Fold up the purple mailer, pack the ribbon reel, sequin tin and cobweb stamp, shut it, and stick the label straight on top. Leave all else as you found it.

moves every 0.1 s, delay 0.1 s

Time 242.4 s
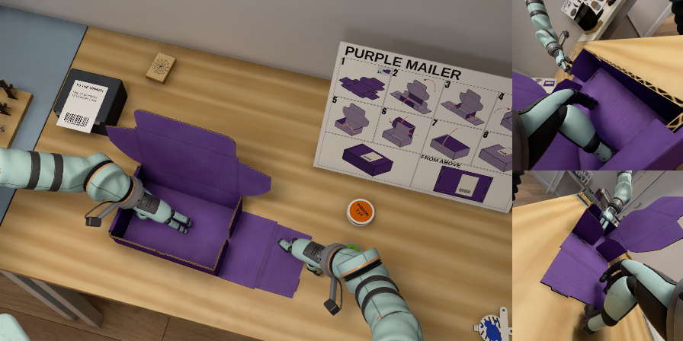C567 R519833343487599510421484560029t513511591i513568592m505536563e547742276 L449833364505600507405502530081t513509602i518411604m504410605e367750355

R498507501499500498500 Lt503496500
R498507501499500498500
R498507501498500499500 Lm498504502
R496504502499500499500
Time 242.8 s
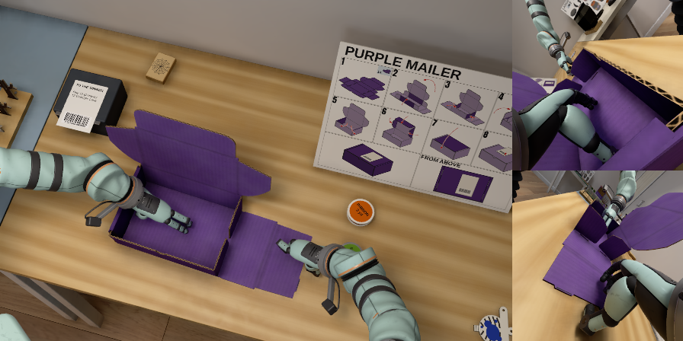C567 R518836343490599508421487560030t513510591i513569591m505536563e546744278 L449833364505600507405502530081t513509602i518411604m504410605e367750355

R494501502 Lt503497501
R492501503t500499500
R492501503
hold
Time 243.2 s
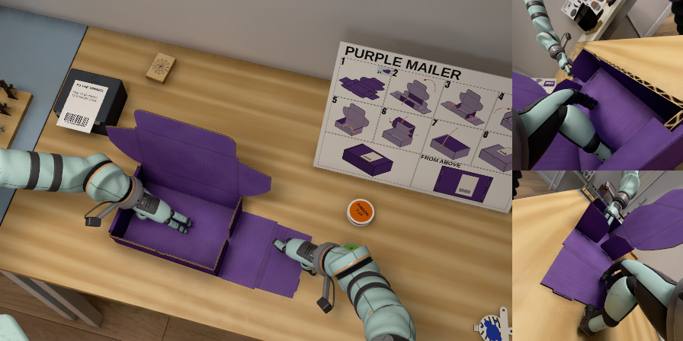C567 R516836344491599508421488560030t512510591i513569591m505536563e545743279 L449833364505600507405503530081t513510602i518411604m503410605e367750355

hold
Rt501501500
hold
Rt501502500
hold
hold
Rt502503499
hold
Lm499503501
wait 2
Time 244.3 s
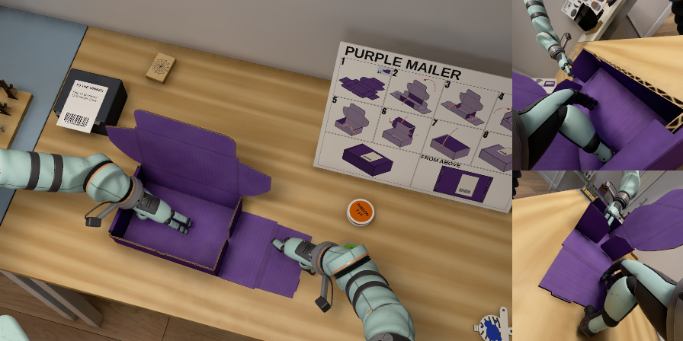C567 R516836344491599508421488560031t512509591i513569591m505536563e545743279 L449833364505600507405503530081t513510602i518411604m503411605e367751355

R495501501
Rt502503499
R495498502501500503500
R495494502503500505500 Lm499502502
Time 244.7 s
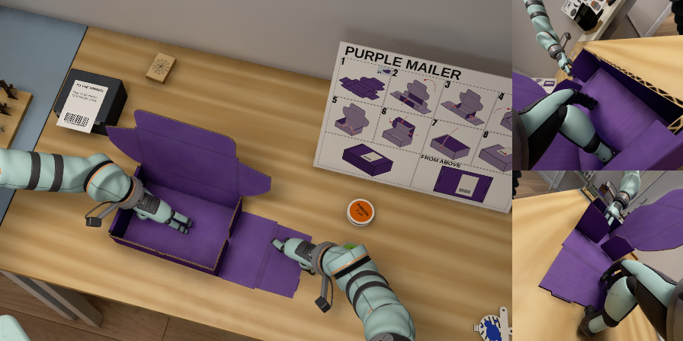C567 R516836344490599508421487560031t512509591i513569591m505536563e545743279 L449834364505600507405502530081t513510602i518411604m503411605e367750355

R495489501505500507500
R494486501506500509500
R493484502507500510500t502504498
R492483502507500510500
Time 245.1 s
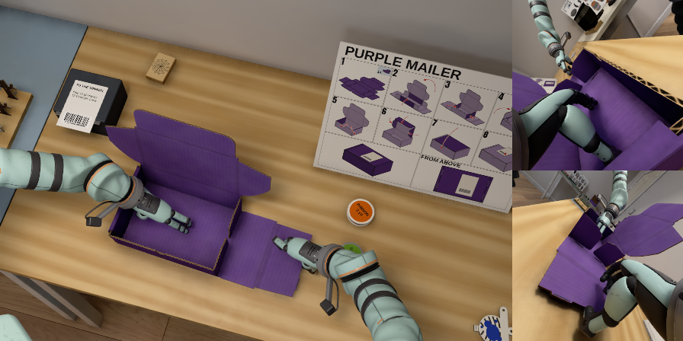C567 R516831344479596517423473558031t513509592i513569591m505536563e549746273 L449833364505600507405503530081t514510602i518411604m504412605e367750355

R490482502507500511500t502505498
R489483503508500511500 Lm499500501
R486484505507500509500 Lm499499501
R485485505505500508500 Lm499498501
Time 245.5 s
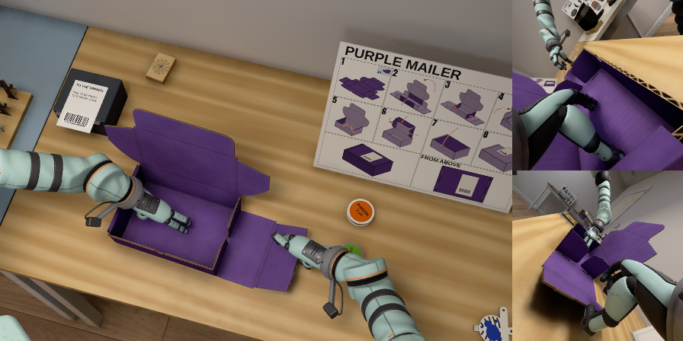C567 R513824345467591526427458554029t513511590i513569591m505536563e550747268 L449833364505600507405503530081t514509602i518411604m503413606e367750355

R490487503503500506500
R499492501 Lm499497501
R511505497499501498500t500498500
R519520494496501495500t499497501 Lt501498500
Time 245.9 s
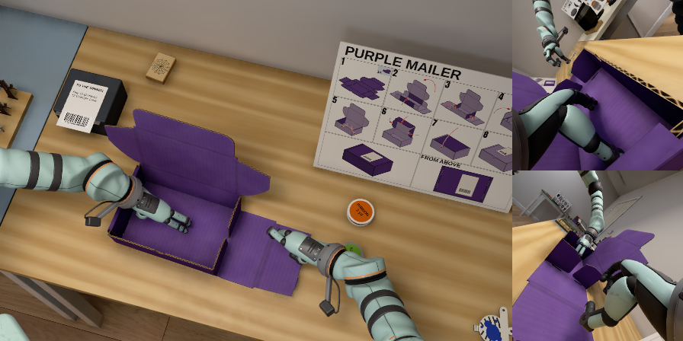C567 R511819346462588528429453553026t514514590i513569591m505536563e551748267 L449833364505600507405502530081t515508603i518411604m504411606e367750355

R516531495495500493500 Lm499498500
R508534498495500493500 Lm499497500
R503521500497500496500t499499500
R501506500499500498500
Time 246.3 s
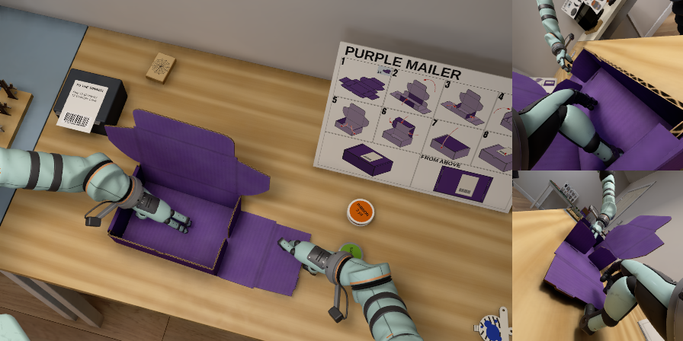C567 R517833344471593522426463556029t513511591i513569591m505536563e550752270 L449833364504600507404502530081t515508602i518411604m504411605e367750355

hold
Lm498496501
hold
hold
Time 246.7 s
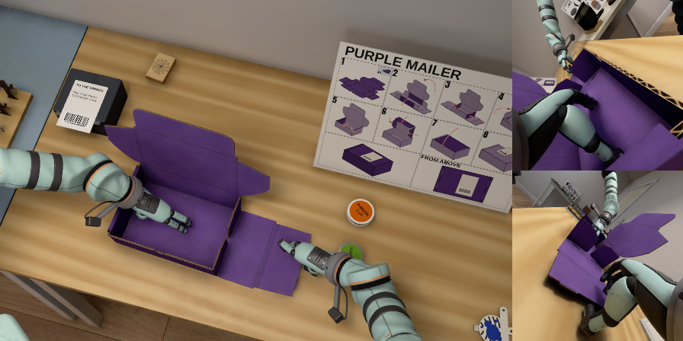C567 R517833343472593522425464556030t513510591i513569591m505536563e550752270 L449833364504600507405502530081t515508602i518411604m503411605e367750355

Lt500498500
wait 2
Lt500498501m499495500
hold
R499499501
R491497503501500502500
R483495506502500503500
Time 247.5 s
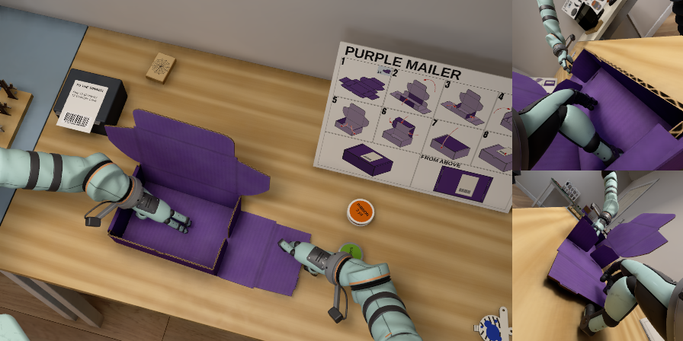C567 R517833344471593522426464556030t513510591i513569591m505536563e550752270 L449833364505600507404503529081t514508603i518411604m503411606e367750355

R484487506502500503500e499495503 Lm499494499
R484478505503499503500
R481473506503497502500t503504499 Lm499492499
R479471507502497502500 Lt500496500
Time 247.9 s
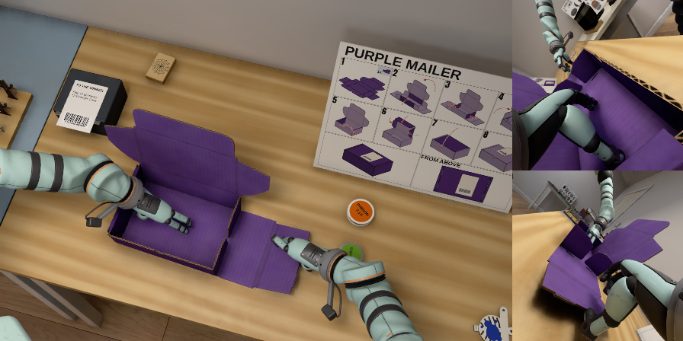C567 R512826345468591526426459554033t510507591i513569591m505536563e550747269 L450833364504600507404502529081t514509602i518411604m503412605e367750355

R476471508502497501500t504505499 Lm499493500
R474471509502496500500 Lt500497500m500494500
R471471509502495499500
R468474509501495498500t502501500 Lm500497500
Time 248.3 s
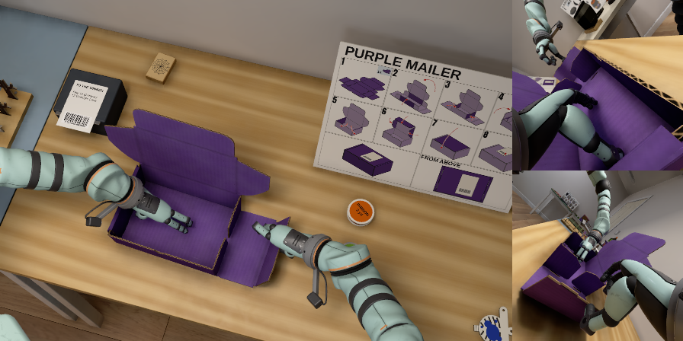C567 R503814348467591526424458549029t513511590i513569591m505536563e550742270 L449834364503600507404501529081t514507602i518411604m503408605e368750355

R465479511501495497500t501500500
R463484512500495495500 Lm500498500
R462490512499494494500t500499500 Lm500499501
R464496511499494493500
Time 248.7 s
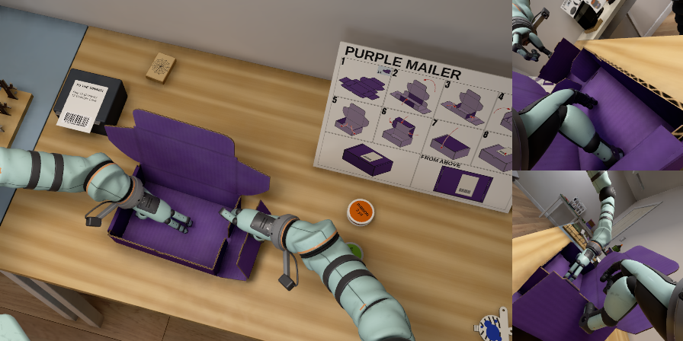C567 R488805352470592525418462542028t514512590i513569591m505536563e545734278 L449834364503600507404501529081t514507602i518411604m503408605e368750355

R467502510499495493500 Lm500499501
R470507509499495494500t500499500 Lt499498500m500500501
R477514508499497495500
R485520506499500496500t500499500 Lm500501501
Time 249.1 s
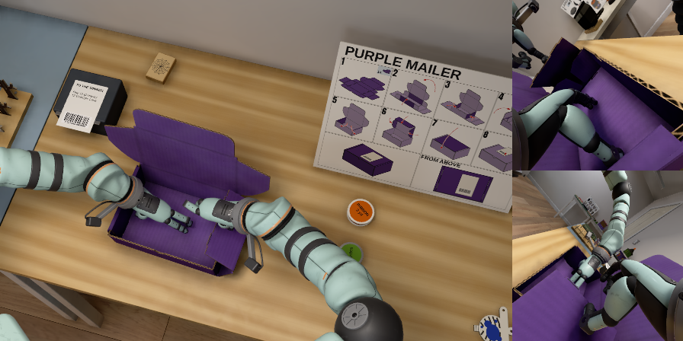C567 R473806357478595521411472535029t514511590i513569591m505536563e535730290 L449833364504600507404502529081t514507602i518411604m503408605e368750355

R493522503498501497500t499499500
R499521500498501497500 Lt498498501m500502501
R502514500
R502504500t499499500 Lm500503501
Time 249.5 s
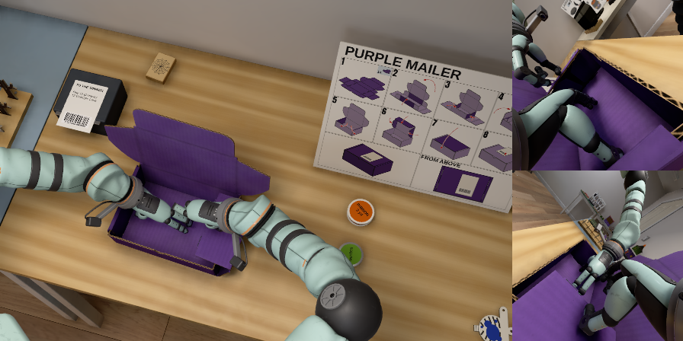C567 R470816358484597518409478536030t513510591i513569591m505536563e530734296 L449834364504600507404502529081t514508602i518411604m503408605e368750355

R509490497501499502500
R518480494502499506500
R524480492502499510500 Lm501503502
R529484490502498512500
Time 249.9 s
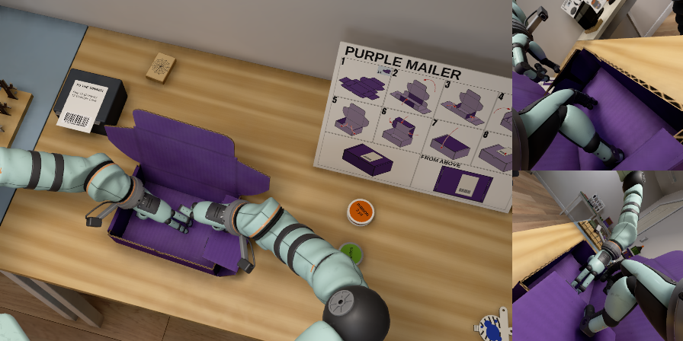C567 R473812357480596520410474536030t513510591i513569591m505536563e534733292 L449833364504600507404502529081t514508603i518411604m503409605e368749355

R533490488503496512500
R535495488502496511500 Lm501504502
R535498487500497508500
R536499486499498506500 Lt498497500
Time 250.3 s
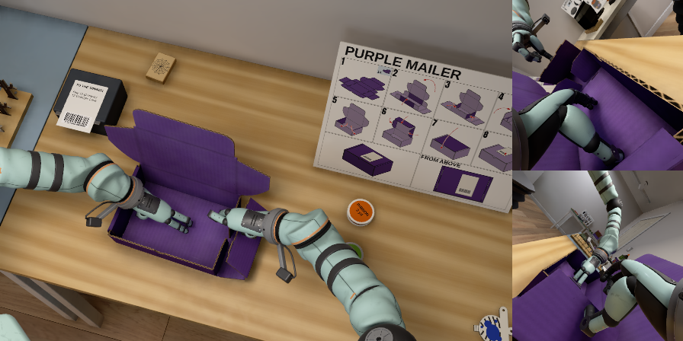C567 R487807352463590522415458530030t512510591i513569591m505536563e544738280 L449833364504600507404502529081t514508603i518411604m503409605e368750355

R536500486499498504500e507502488
R536500487498498503500 Lm501505501
R536500487498498504500t500501500
R536502486498499504500
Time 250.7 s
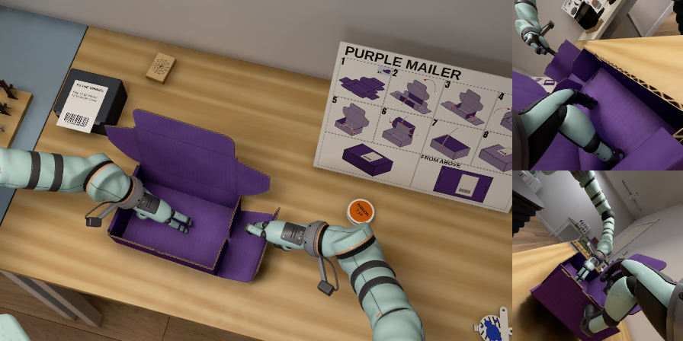C567 R503807345456588519417452529031t512509591i513569591m505536563e548739273 L449833364504600507404502529081t514508602i518411604m503409605e367750355

R535506487499499504500 Lt497497500
R532511489500499504500 Lm501506502
R520509493
hold
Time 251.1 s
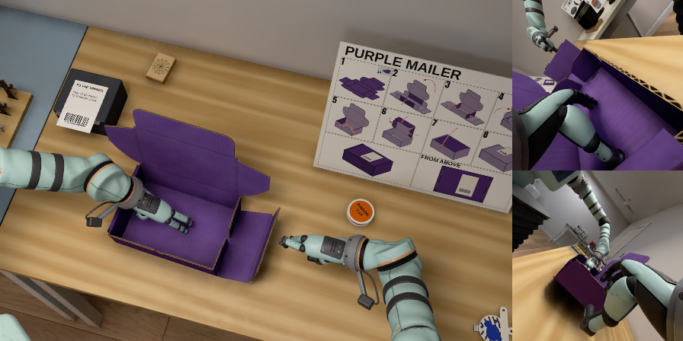C567 R519809339450585518420447528030t512510591i513569591m505536563e550744269 L449834364504600507404502529081t514509602i518411604m503409605e368750355

hold
Lm501507502
hold
hold
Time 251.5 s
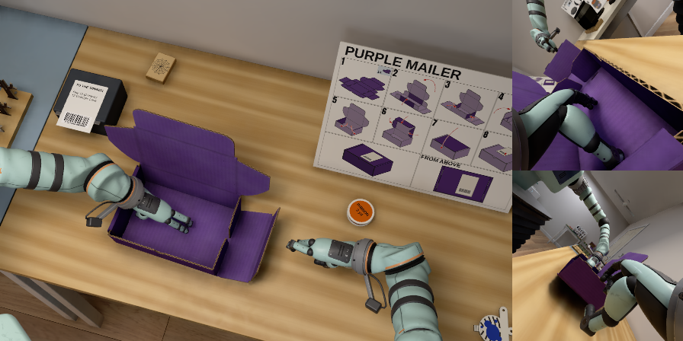C567 R520810339450585517420447528030t512510591i513569591m505536563e550745269 L449834364504600507404502529081t514509602i518411604m503409605e368750355

Lt496496501
R498499501 Lm501508503
hold
R499499501
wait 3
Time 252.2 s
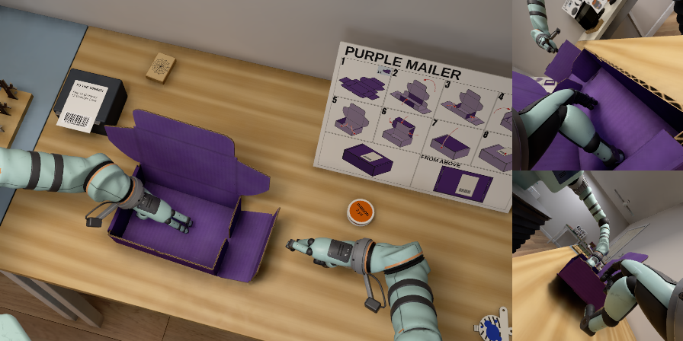C567 R520810339450585517420447528030t512510591i513569591m505536563e550745269 L449833364505600507404502529081t514509602i518411604m503409606e367750355

Lt496496500
hold
hold
Lm502508501
Lm502509501
Lt495496500
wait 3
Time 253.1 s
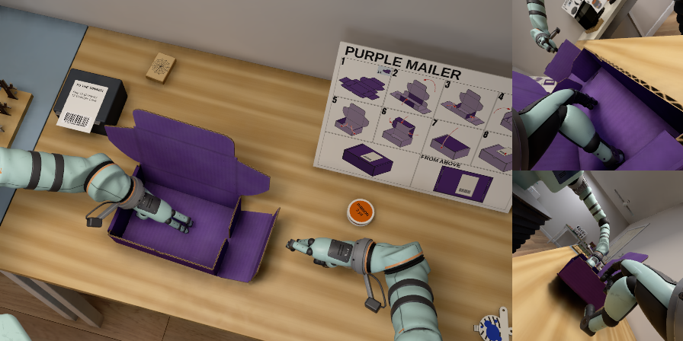C567 R520810339450585517420447528030t512510591i513569591m505536563e550745269 L449834364504600507404502529081t514509602i518411604m503410605e368750355

hold
Lm501510502
hold
hold
hold
hold
hold
hold
Lt495496500m502511503
hold
hold
hold
hold
hold
Lm501511502
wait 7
Lt497496501
Lm501511502
hold
Lt497496501
hold
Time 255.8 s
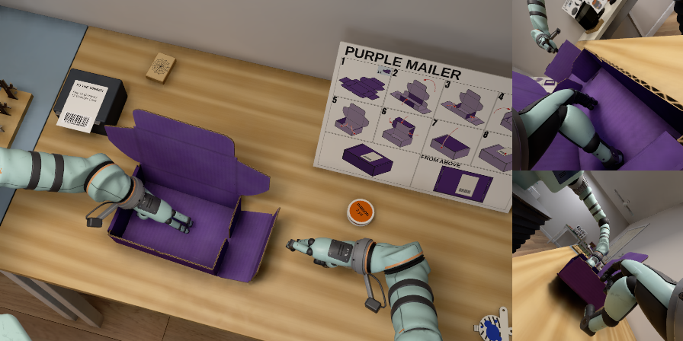C567 R520810339450585517420447528030t512510591i513569591m505536563e550745269 L450833364505600507404502529081t512509602i518411604m503411605e367750355

hold
hold
Lt498496500
hold
Lm502511502
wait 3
Rt501499501i500501502
Rt502496507i500506509m500501511
Rt502489512i502513513m499514531 Lm501511502
Rt501483511i503517510m499534540
Rt499483506i505513504m499546530
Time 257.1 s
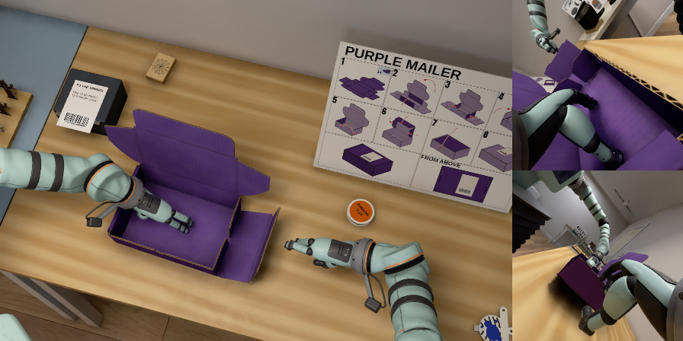C567 R520810339450585517420447528038t514506597i513576600m505537575e550745269 L450833364504600507404502529081t513508602i518411604m504410605e367750355

Rt500489501m500541513 Lt498497501
Rt499496500m500524502
Rm500511499
Rt499500500
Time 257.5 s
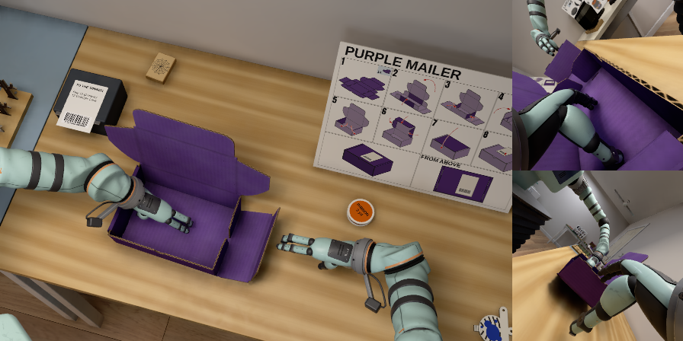C567 R520810339450585517420447528081t514490603i518589604m504587606e550745269 L450833364505600507404502529081t513509602i518411604m504411605e367750355

Rm500502500
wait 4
Lt499497500
Rt500502501i500498501
R496508501t500510501i500490501m500494500 Lm501510502
R492522503t500515501i500484501m500488500
